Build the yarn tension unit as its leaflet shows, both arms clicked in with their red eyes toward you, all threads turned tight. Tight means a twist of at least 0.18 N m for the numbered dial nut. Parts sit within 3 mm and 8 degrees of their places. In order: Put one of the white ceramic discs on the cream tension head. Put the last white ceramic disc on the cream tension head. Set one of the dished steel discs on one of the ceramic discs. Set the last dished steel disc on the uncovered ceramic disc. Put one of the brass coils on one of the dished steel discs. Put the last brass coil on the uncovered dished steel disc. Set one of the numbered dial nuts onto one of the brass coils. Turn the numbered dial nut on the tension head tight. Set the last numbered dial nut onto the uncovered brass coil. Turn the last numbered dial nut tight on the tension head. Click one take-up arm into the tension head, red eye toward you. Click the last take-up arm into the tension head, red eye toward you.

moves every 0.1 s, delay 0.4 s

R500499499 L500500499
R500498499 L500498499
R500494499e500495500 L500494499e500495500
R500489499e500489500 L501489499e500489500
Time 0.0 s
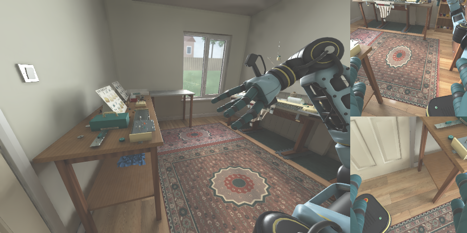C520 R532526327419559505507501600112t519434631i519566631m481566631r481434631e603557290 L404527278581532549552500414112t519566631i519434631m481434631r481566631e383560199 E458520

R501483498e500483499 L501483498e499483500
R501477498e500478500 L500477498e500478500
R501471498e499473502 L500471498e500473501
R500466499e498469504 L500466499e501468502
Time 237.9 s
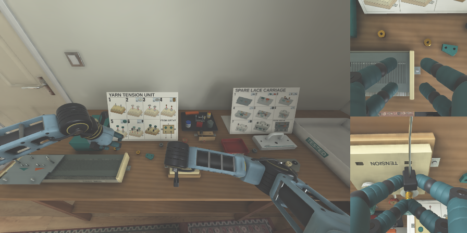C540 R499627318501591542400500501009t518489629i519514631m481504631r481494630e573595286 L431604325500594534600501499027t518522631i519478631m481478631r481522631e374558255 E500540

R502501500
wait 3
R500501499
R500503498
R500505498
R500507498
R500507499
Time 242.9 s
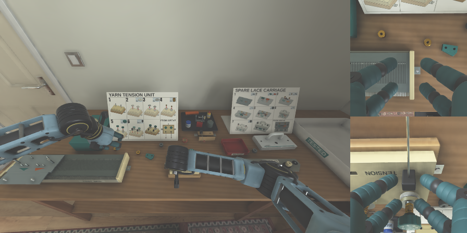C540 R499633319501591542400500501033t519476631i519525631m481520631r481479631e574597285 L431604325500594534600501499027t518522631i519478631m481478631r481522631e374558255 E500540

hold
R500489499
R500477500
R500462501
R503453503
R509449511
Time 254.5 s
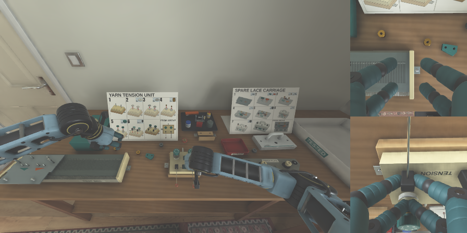C540 R517633319500590543400500501009t519487629i519511630m481504630r481495630e590597277 L431604325500594534600501499027t518522631i519478631m481478631r481522631e374558256 E500540

hold
hold
R500500498
R500498498
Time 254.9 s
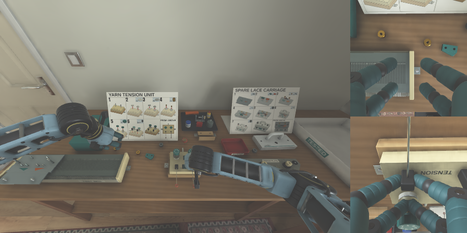C540 R517632319500590543400500501009t519487629i519512630m481504630r481495630e590597277 L431604325500594534600501499027t518522631i519478631m481478631r481522631e374558255 E500540

hold
hold
hold
R500500498
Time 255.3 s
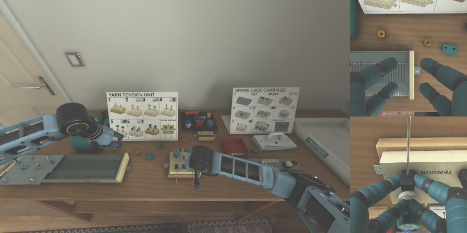C540 R517632318500590543400500501009t519487629i519512631m481504630r481495630e590597277 L431604325500594534600501499027t518522631i519478631m481478631r481522631e374558255 E500540

hold
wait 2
Rt500517492i500472484m500474483r500525484
Rt500503499i500495498m500495498r500505498
Rt500498500i500502500m500502500r500498500
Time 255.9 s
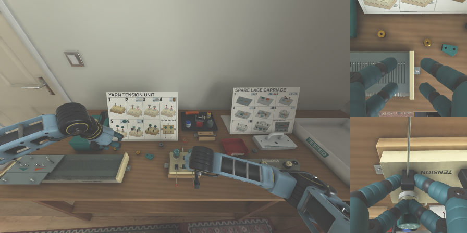C540 R517632318500590543400500501011t519486630i519513631m481505631r481494630e590597276 L431604325500594534600501499027t518522631i519478631m481478631r481522631e374558254 E500540

Rt500497500i500504500m500505500r500495500
Rt500492500i500507500m500512500r500488500
R501501499t500489501i500509500m500516500r500485500
Rt500492501i500507500
Rt500499501m500508500r500493500
hold
Rm500501500
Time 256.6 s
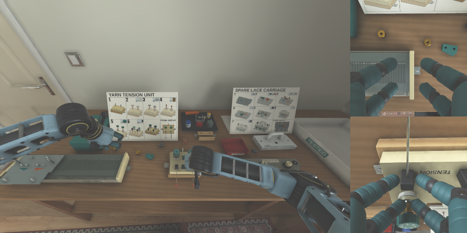C540 R517632318500590543400500501026t519478630i519519631m481515631r481484631e590597277 L431604325500594534600501499027t518522631i519478631m481478631r481522631e374558255 E500540

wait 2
R500489499
R500476499
R502459500
R506450501499500500500
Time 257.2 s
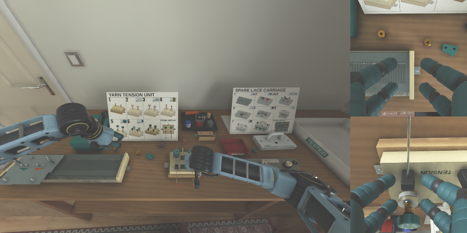C540 R517632318500590543400500501031t519477631i519523631m481523631r481477631e591597277 L431604325500594534600501499027t518522631i519478631m481478631r481522631e374558255 E500540

R518447502498500500500
R531451504497500500500
R547465506497500500500
R558479508497500500500
